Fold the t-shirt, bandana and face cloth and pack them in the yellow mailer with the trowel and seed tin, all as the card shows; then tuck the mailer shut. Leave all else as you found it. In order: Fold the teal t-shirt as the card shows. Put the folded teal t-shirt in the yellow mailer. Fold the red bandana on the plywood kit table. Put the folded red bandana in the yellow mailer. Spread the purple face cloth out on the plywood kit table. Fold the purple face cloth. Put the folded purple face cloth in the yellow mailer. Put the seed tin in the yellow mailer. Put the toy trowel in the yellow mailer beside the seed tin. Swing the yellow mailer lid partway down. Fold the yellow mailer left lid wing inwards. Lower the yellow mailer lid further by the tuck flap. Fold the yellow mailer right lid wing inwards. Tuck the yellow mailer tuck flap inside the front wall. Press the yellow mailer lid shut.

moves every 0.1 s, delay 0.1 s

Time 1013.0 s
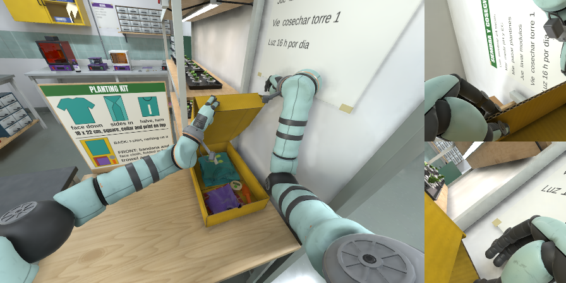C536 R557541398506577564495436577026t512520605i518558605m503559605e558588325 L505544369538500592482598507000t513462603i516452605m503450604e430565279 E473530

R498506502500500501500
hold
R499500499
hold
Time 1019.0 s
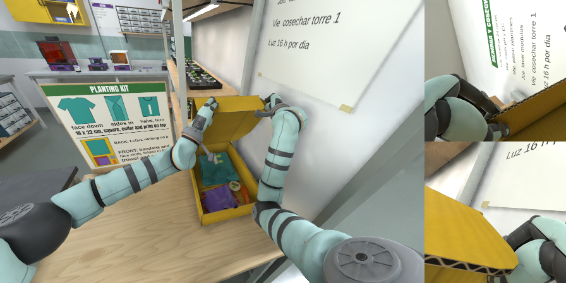C535 R555552395479558579540432561000t503536602i519546606m504546605e548607311 L504545368538500592482598507000t512463603i516454604m504452603e430565279 E473530

R496501494508502511500
hold
hold
R498500497504499502500
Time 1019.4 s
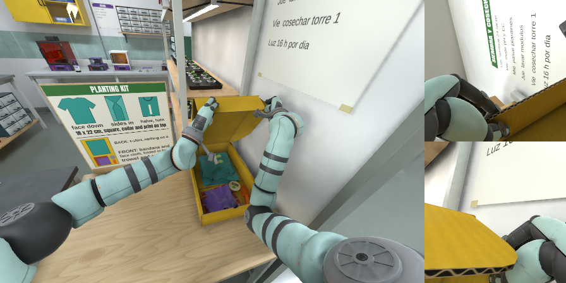C535 R554553394474551582553436556000t501537602i519547607m504546605e542609309 L504545368538500592482598507000t513463603i516454604m504452603e430565279 E473530

R497501495504498503500
R497502494504497505500e506509492
R497502494504497506500e509509491
R497502494505498508500e510511489
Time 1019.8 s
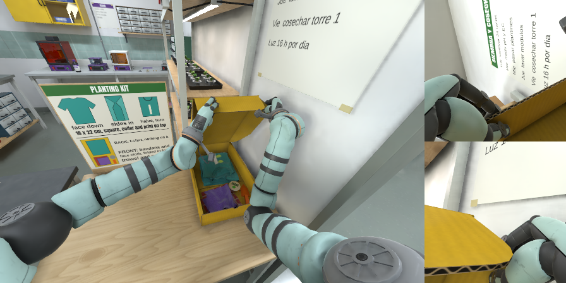C535 R554553393470550581555439557000t501537602i519547607m504546605e542609308 L504544368538500592482598507000t513463603i516454604m504452603e430565279 E473530

R497503494507498510500e512513486
R496504494509499512500e512516482
R496504494511499513500e511516479
R496504494512500513500e508516478
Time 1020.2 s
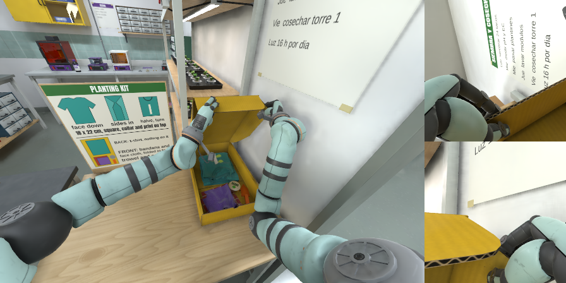C535 R553554391462541583562445556000t504536602i519548607m504546605e546613305 L504544368538500592482598507000t512463603i516454604m504452603e430565279 E473530

R495504495512501513500e505515478
R495503495512501513500e503514479
R494503495513500512500e501512480
R494503495513499511500e499511481
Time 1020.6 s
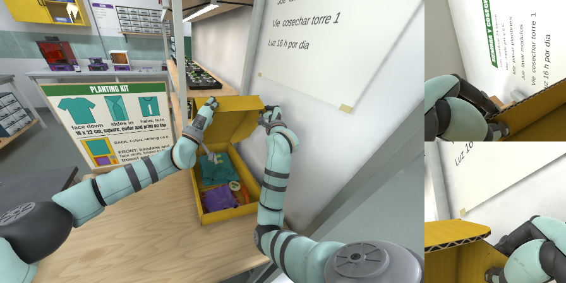C535 R551555390457521588573451547000t507537603i519549607m504546604e549618297 L504544368538500592482598507000t512463603i516453604m504452603e430565279 E473530

R494503495511499510500e498509483
R495501496508500506500t507527485i496469485m500492496e498505489
Ri496467483
hold
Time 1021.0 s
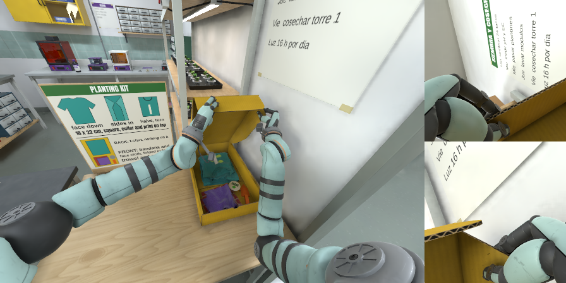C535 R550556388456503590579455541000t509537603i519550607m503546604e549621291 L504544368538500592482598507000t512463603i516453604m504452603e430565279 E473530

Rt505526485i496468484
R498499497501499500500t501509496i499485495m500499500
Rt498484501i499500500
Rt497477503i499499500m500499500
R498499498t497473502
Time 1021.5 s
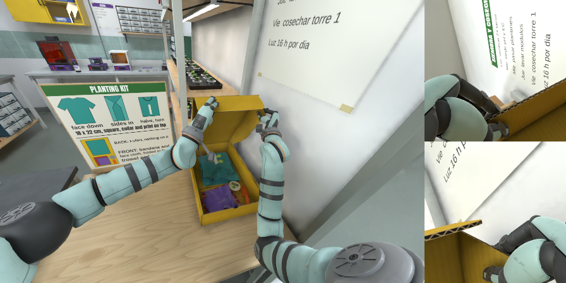C535 R550556388455502589579455541001t509535603i519551608m502547605e549621291 L504544368538500592482598507000t512463603i516453604m504452603e430565279 E473530

Rt496474499m500498499
Rt497483498 Lt505473484m500507497
Rt498492499i500497500
Rt500499500i500498500
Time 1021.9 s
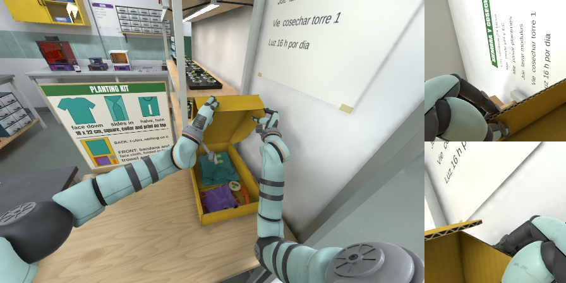C535 R550556388455502589579455541031t505507605i518553608m502548605e549621291 L504544369538500592482598507000t512463603i516453604m504452603e430565279 E473530

Rm501498499
hold
hold
R497501497503499503500i500498500e500503495
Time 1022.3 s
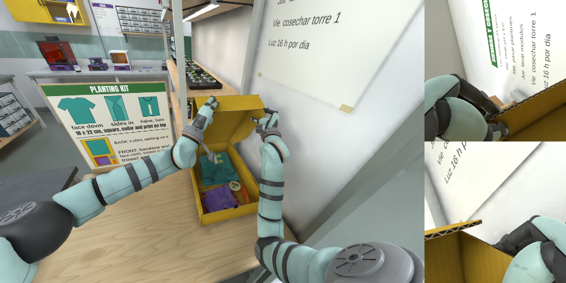C535 R550556388455502589579455541036t504503604i518554608m502549605e549621291 L504544369538500592482598507000t512463603i516453604m503451603e430565279 E473530

R495502496506498506500e501505491
R494502495507497506500e498504490
R494502495507497506500e494504490
R493502495506497505500i500497500e493503492
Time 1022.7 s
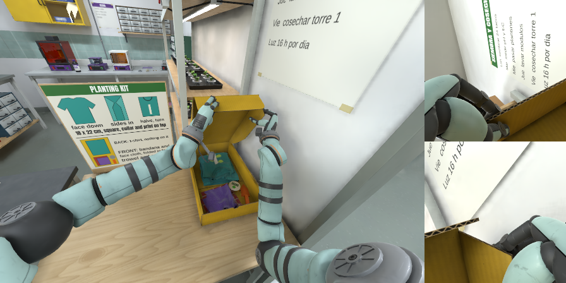C535 R548556387453492588581457540037t504503604i518556608m503550606e549623288 L504544369538500592482598507000t512463603i516453604m503452603e430565279 E473530

R492501495506496505500
R492501496506496504500
R492501496505496503500
R492500496504496503500i499496500
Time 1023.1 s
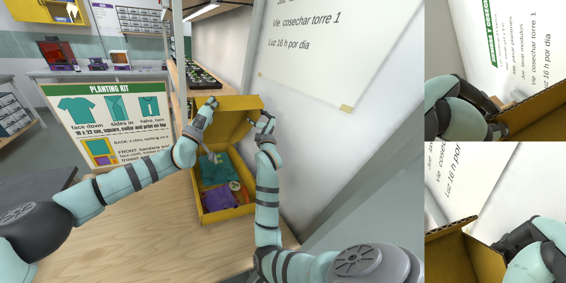C535 R546557386450481585582459540039t504504604i518558609m502551606e547624285 L504544368538500592482598507000t512463603i516453604m503452603e430565279 E473530

R492500497504496503500
R491499497504496503500m501493497
R491499497503497503500
R491499498503497502500i500497500
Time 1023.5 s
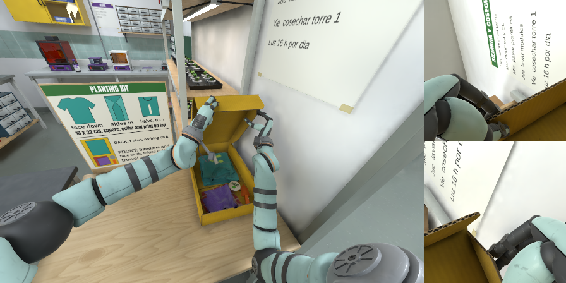C535 R543557385447474581582461541039t504504604i517558608m502552607e546624283 L504544369538500592482598507000t512463603i516453604m503452603e430565279 E473530

R491498499503497501500
R491498500502497501500m500494498
R491498500502498502500i500497500
R491497500502498501500m500495498
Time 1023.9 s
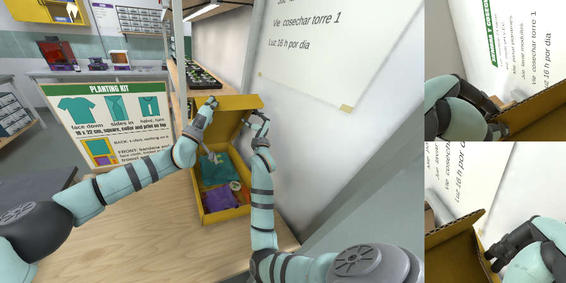C535 R541557384445470578582461542038t504504604i517557608m503551606e544624283 L504544369538500592482598507000t512463603i516453604m503451603e430565279 E473530

R491497500502498501500
R491497501502498501500i500497500m501497499
R491496501
R491495502501498500500i500496500m500499500
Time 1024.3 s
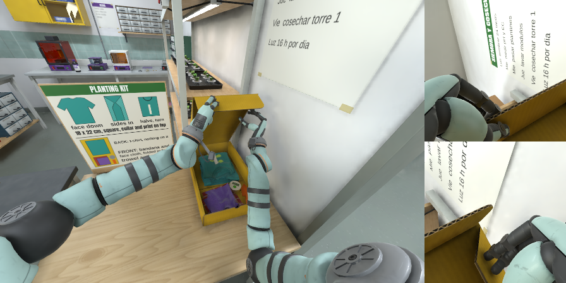C535 R538556385444466576582462543037t504504604i517557608m502549605e542624283 L504544369538500592482598507000t512463603i516453604m503451603e430565279 E473530

R491495502i500494499 Lt505474485m501508496
R494496500501499500500i500499500m500498499
R496497499i500501500
Ri500502500
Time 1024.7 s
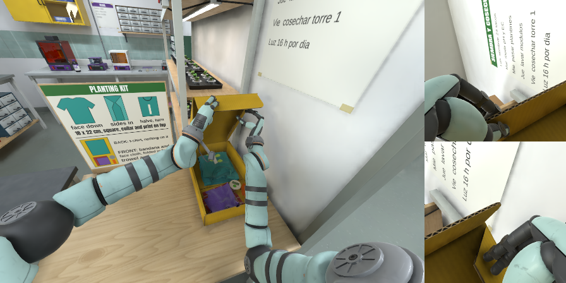C536 R535555385443465574581462544035t504504604i517555608m502547605e540623284 L504544369538500592482598507000t512463603i516453604m504452603e430565279 E473530

hold
Rm500499500
hold
R498498498 L501499497
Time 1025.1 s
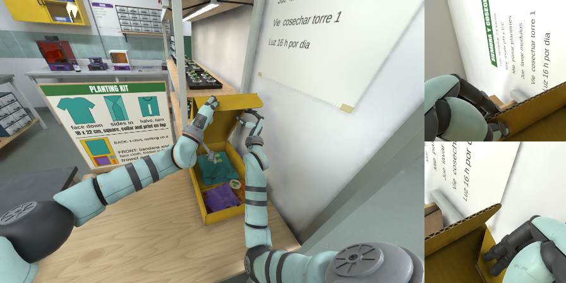C536 R535555385443465574581462544035t504504604i517556608m503546604e540623284 L504544369538501592482598507000t512463603i516453604m504452603e431565279 E473530

R502500496500497500500i500501500 L501501495
R506503494500494499500 L502502493
R507503493i500501500 L503503492
R507503493500499499500 L503503492
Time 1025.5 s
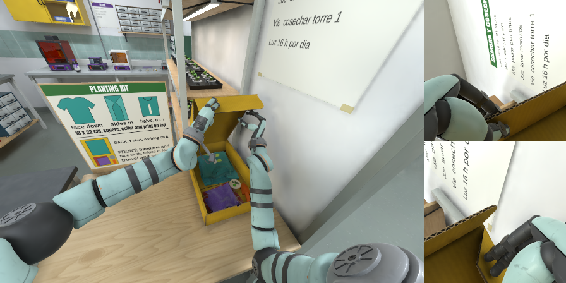C536 R537557384439465572579461548034t504504604i516555608m503545604e546624283 L505545367538501592482598507000t512463603i516453604m504452603e430566278 E473530

R506503493499501499500 L502503493
R506503493 L502503492501500500500
R507503494499501499500 L502503492
R507503495499501499500 L502503492
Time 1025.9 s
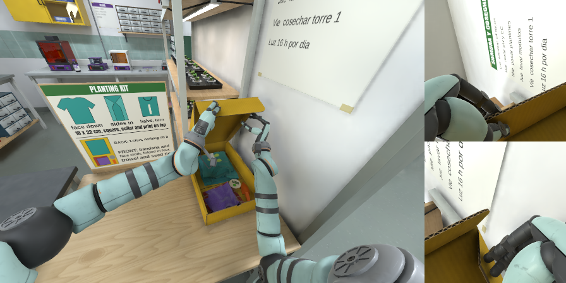C536 R541559381440467573579461548033t504504604i516554608m503545604e550626280 L506547365538500593482598508000t513463603i516453604m504452603e429568278 E473530

R507503495499502499500 L502503492e498500499
R507503495499502498500 L502503492
R506503495499502498500i500501500 L502503492
R506503495499502499500 L502504492501500501500
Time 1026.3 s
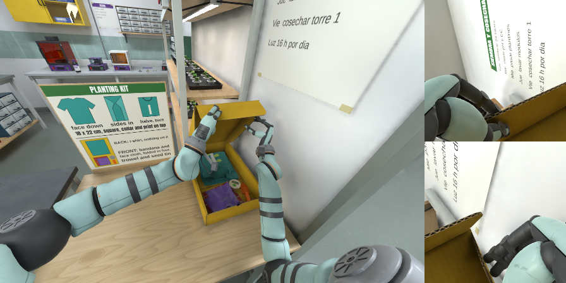C535 R544562380441470575579460546033t504504604i516554608m503545604e552627277 L507549362538500593482598508000t513463603i516453604m504452603e428569277 E473530

R506504495498502499500i500501500 L502505491
R507505495498502498500 L502506490501500500500
R505505494499502498500i500501500 L502506490501500500500
R503505493 L503506490501500501500
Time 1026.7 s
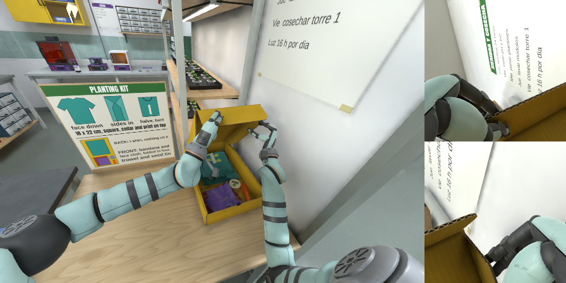C535 R548564378443473577580459545033t504504604i516552608m502545604e554627274 L508552358538498593481598509000t513463603i516453604m505452603e427572276 E473530

R502506492 L503507490502500501500
R502506492i500501500 L502507490
R502506493500501500500 L502507490501500500500
R502506493 L502507490502500501500
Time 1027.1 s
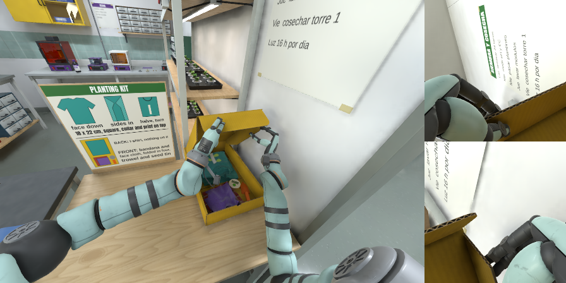C535 R549568375443473578580459544032t504504604i516551607m502545604e555628270 L509556355538497593480597511000t513463603i516453604m505452603e427575275 E473530

R501506492501500500500i500501500 L502507490
R501506492 L502507490501500500500
R502506493 L502507490501500500500
R502506493i500501500 L502507491502500501500
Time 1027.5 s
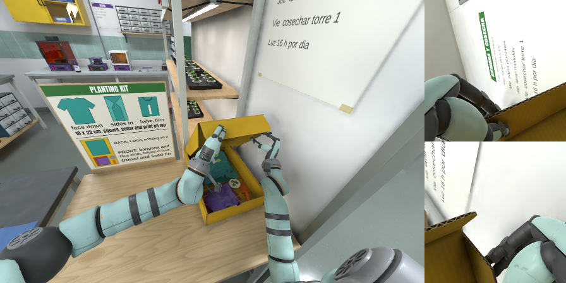C535 R550571372444473578580459544031t504504604i516549607m502545604e554629265 L510559351538495592480597514000t513463603i516453604m505452603e427578274 E473530

R501507493501501499500 L502508491
R501506493 L502507491501500500500
L501504494
hold
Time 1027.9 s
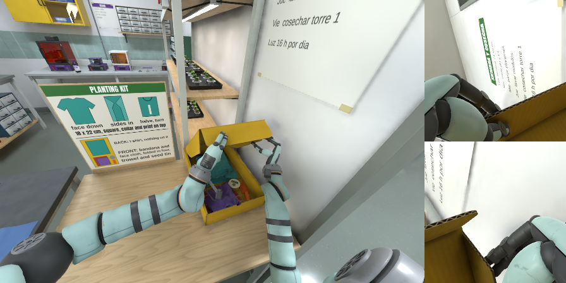C535 R551575370444473578580458542031t504504604i516549607m502545604e554629261 L512563348538493592479597516000t513463603i516453604m505452603e427581273 E473530

R499498499
hold
R499499498 L499499498
R500502496 L500502496501500501500
R502505494 L502506493e500501500
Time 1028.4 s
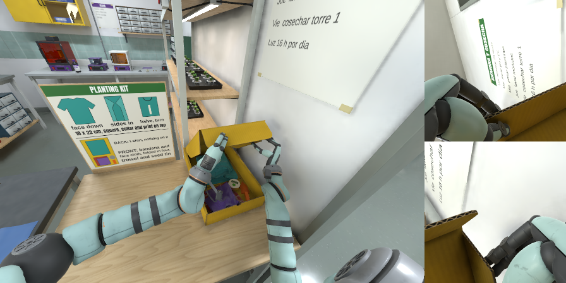C535 R551575369444473578580458543031t504504604i516548607m502545604e554629261 L512564347538493592479596516000t513463603i516453604m505452603e427582272 E473530

R503506494 L502507491501500500500
R503506494 L502507491
R502506494 L502507492501500501500
R502507493 L502507492
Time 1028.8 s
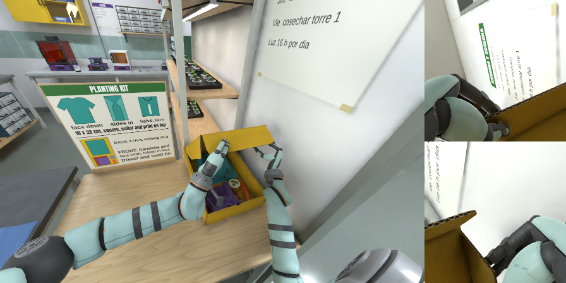C536 R553579367444473578580458543030t504504604i516548607m502545604e555630257 L513567344538492592478596517000t513463603i516453604m504452603e427583272 E473530

R502507493 L502508492501500500500
R502507494 L502508492501500500500
R502507494 L502508492
R502507494 L502508492501500501500
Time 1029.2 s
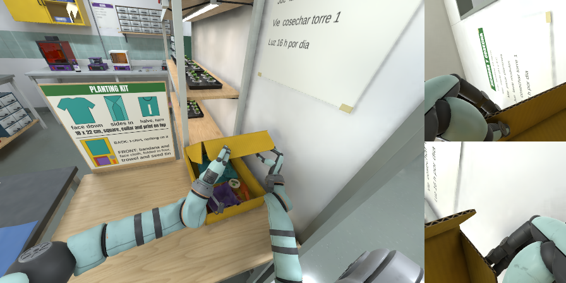C535 R554583365444473578580458543031t504504604i516548607m502545604e556630253 L514571341538491592478596519000t513463603i516453604m504452603e428586270 E473530

R501507494 L501508493
R501507494 L501508493501500500500
R501507494 L502508492501500500500
R501507495 L502507493501500500500
